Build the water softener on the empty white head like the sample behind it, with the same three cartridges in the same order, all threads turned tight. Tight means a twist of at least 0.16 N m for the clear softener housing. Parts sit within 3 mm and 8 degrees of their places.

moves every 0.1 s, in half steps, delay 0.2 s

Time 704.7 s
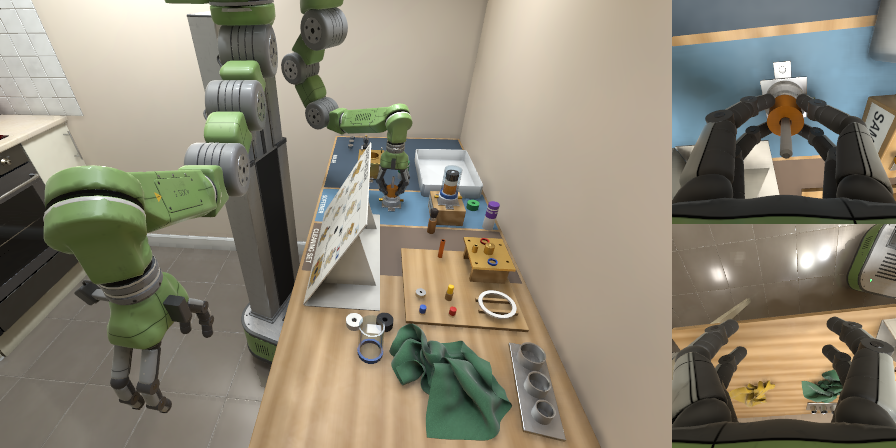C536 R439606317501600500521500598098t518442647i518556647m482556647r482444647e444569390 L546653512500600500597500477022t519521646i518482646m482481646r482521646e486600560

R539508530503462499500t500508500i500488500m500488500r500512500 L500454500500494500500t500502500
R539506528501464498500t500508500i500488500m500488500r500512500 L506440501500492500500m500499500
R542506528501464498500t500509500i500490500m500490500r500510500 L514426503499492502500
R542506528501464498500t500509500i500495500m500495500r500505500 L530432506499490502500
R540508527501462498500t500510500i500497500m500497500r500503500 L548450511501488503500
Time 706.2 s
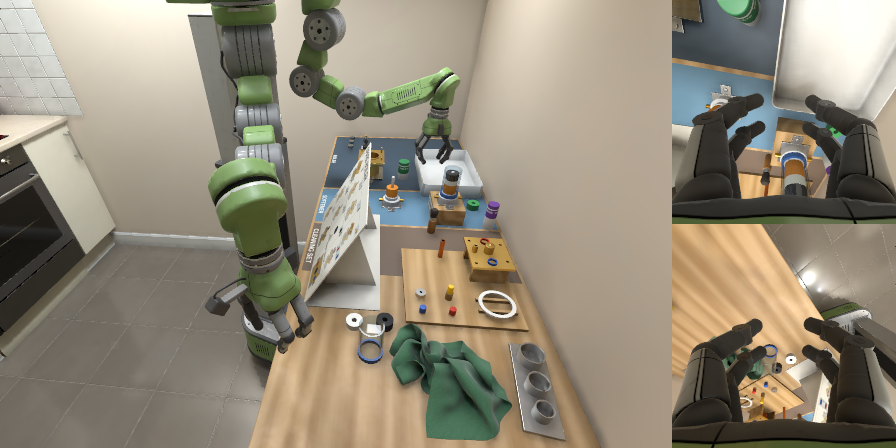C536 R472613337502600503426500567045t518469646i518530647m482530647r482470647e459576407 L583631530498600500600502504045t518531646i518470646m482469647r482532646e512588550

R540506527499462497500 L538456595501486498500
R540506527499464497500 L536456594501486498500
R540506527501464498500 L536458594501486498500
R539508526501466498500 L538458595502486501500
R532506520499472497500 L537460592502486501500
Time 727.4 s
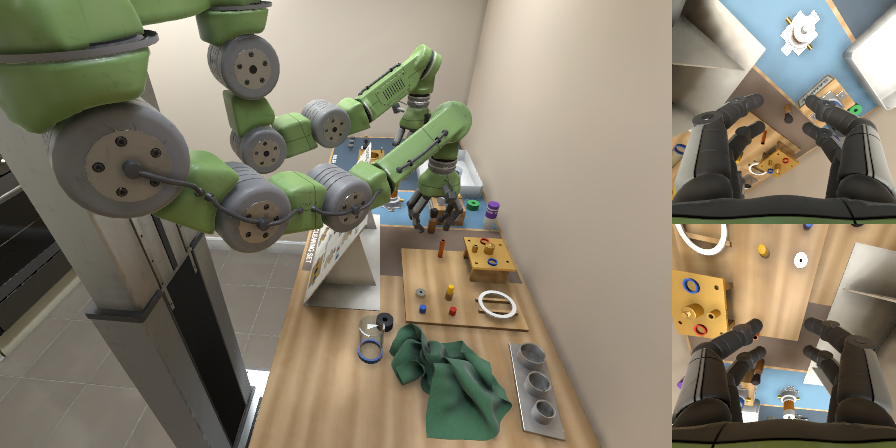C536 R555624420500600500400500493046t518469647i518531647m482531647r482469647e495574374 L554609486500600500581500559045t518531646i518470646m482469647r482532646e490570450

hold
hold
hold
R498496476
R497496455501500501500
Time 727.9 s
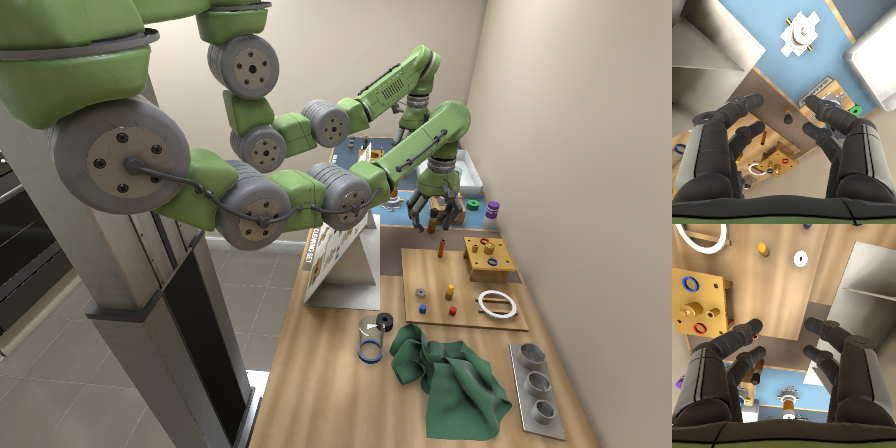C536 R555624421500600500400500492046t518469647i518531647m482531647r482469647e495574373 L554609486500600499581500559045t518531646i518470646m482469647r482532646e490570449

R494498429501500504500
R489506408500500506500
R473520401500500506500
R455536409500500506500
R440552421
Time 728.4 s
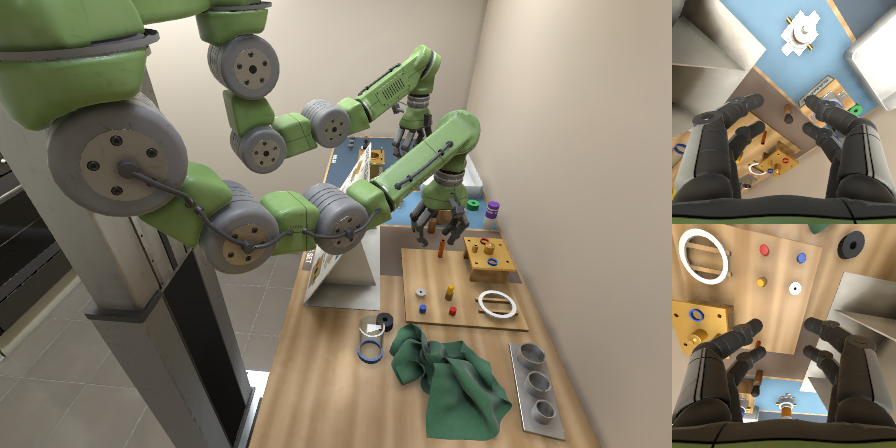C536 R554624405497600501400498492046t518469647i518531647m482531647r482469647e493580365 L554609486500600499581500559045t518531646i518470646m482469647r482532646e490570449

R431562433499500504500
R429568441499500507500
R429568447
R430568451500500506500
R433564454
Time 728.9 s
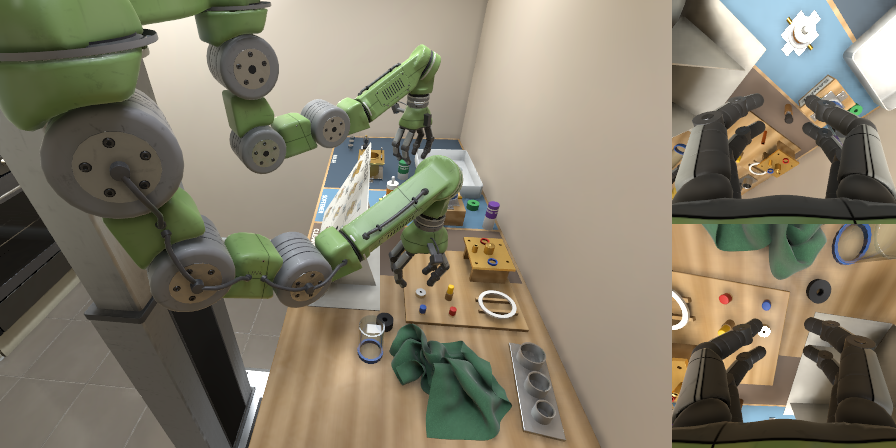C536 R538639386494600501400494492046t518469647i518531647m482531647r482469647e478595351 L554609486500600500581500559045t518531646i518470646m482469647r482532646e490570449

R447548465499500504500
R463534478
R482516490
hold
hold
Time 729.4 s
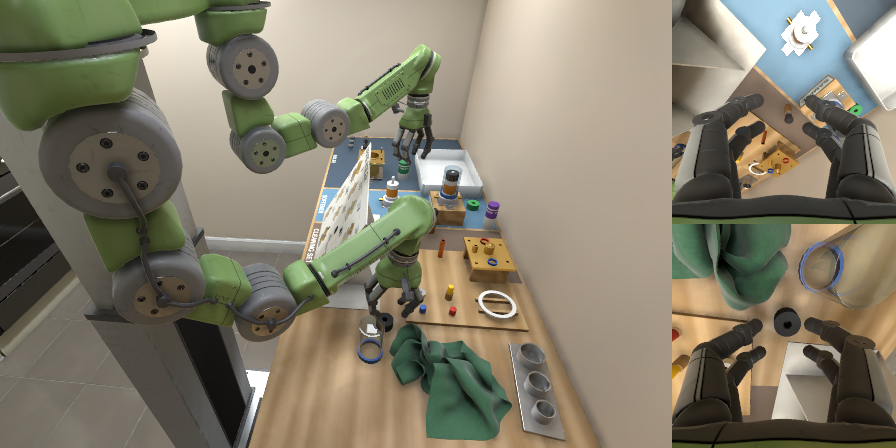C536 R525652378491600501401491492046t518469647i518531647m482531647r482469647e464604342 L554609486500600500581500559045t518531646i518470646m482469647r482532646e490570449

hold
R496512496t500502500i500498500m500498500r500502500
R493526496t500504499i500495499m500495499r500505499
R490536496t500502500i500499500m500498500r500502500
R493538499
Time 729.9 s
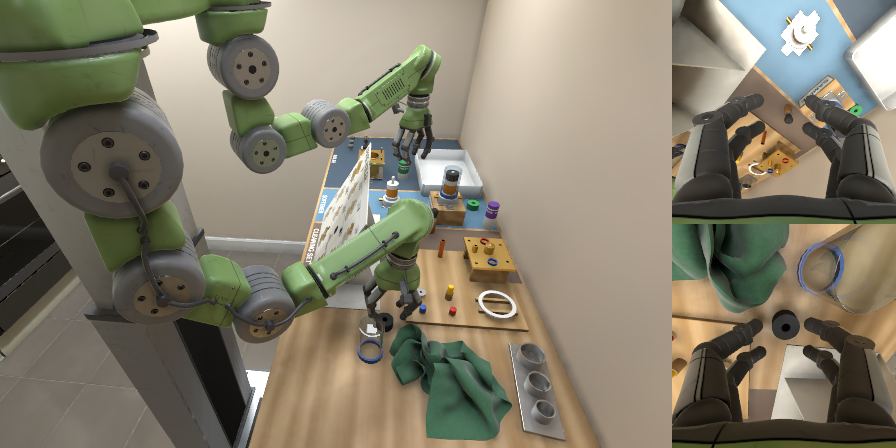C536 R524654378491600501401491493044t518470647i518530647m482531647r482470647e463605342 L554609486500600500581500559045t518531646i518470646m482469647r482532646e490570449

R494532497
R496522499
R497512497
R499504499
hold
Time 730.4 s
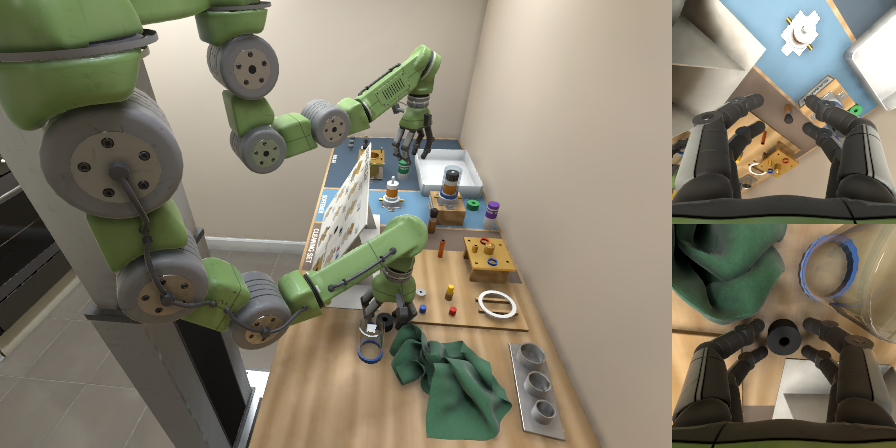C536 R523662377491600501401491493042t518471647i518529647m482529646r482471647e461608341 L554609486500600500581500559045t518531646i518470646m482469647r482532646e490570449

hold
Rt500503500i500497500m500497500r500503500
Rt500505500i500495500m500495500r500505500
Rt500505500
Rt500505500i500495500m500495500r500505500
Rt500505500i500495500m500495500r500505500
Rt500505500i500495500m500495500r500505500
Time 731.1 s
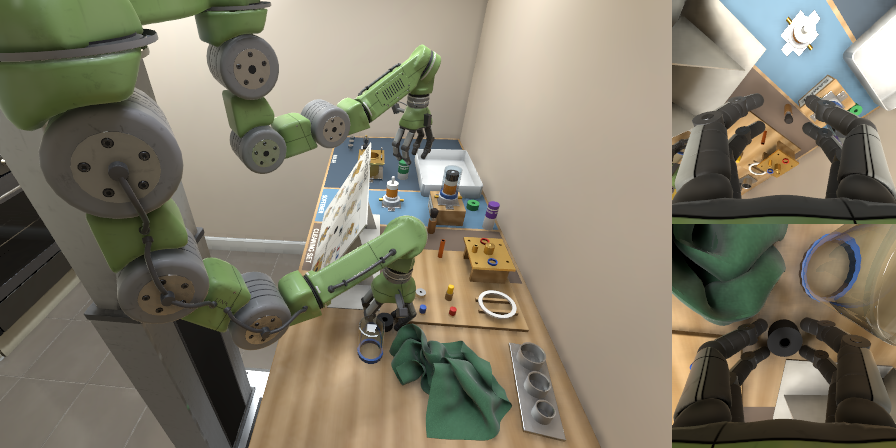C536 R523662377491600501401491493034t518476647i518525647m482525646r482475647e461608341 L554609486500600500581500559045t518531646i518470646m482469647r482532646e490570449

Rt500505500i500495500m500495500r500505500
Rt500505500i500495500m500495500r500505500
Rt500500499i500495500m500501500r500505500
Rt500503499i500497499m500497499r500503499
Rt500507497i500491496m500490496r500509496
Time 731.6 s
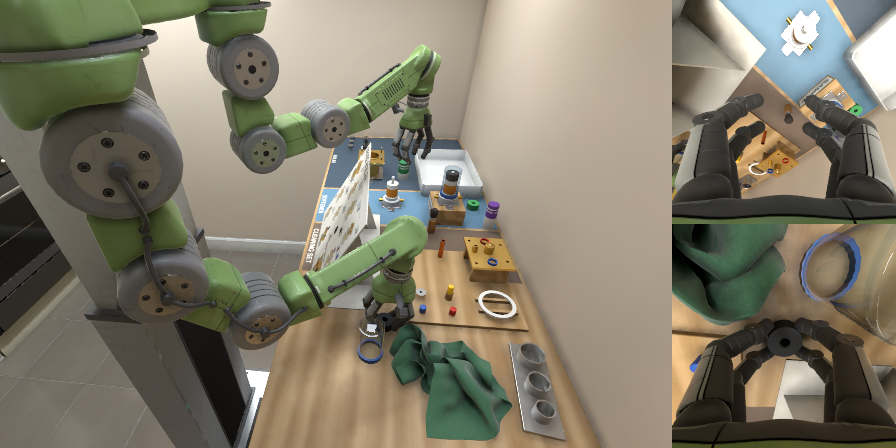C536 R523662377491600501401491493022t518482647i518520647m482520647r482481647e461608341 L554609486500600500581500559045t518531646i518470646m482469647r482532646e490570449

Rt500512496i500485494m500483494r500514494
Rt500512495i500483493m500482493r500516493
Rt500511496i500484494m500484494r500515494
hold
hold
